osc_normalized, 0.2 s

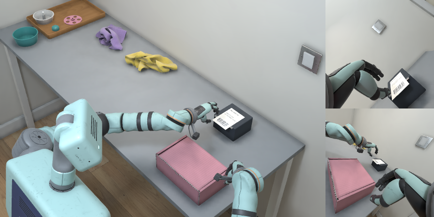R 579 -179 924, -7 39 -92, 88 45 13, 22, tips 13 22 104, 18 56 106, 3 56 105. L 773 77 907, 62 0 -79, -79 1 -62, 31, tips 13 -18 104, 18 -61 106, 3 -61 105. Base. Camera -198 -749 2070, 49 57 -67, 76 -66 0

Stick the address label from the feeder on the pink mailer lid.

[0.000, 0.000, 0.000, 0.000, 0.000, 0.000, 0.46, 0.000, 0.000, 0.000, 0.000, 0.000, 0.000, 0.000, 0.000, 0.000, 0.040, 0.004, -0.101, 0.001, 0.001, -0.007, 0.24, 0.000, 0.000, 0.000, 0.000, 0.000, 0.000, 0.000, 0.000, 0.000, 0.000, 0.000, 0.000]
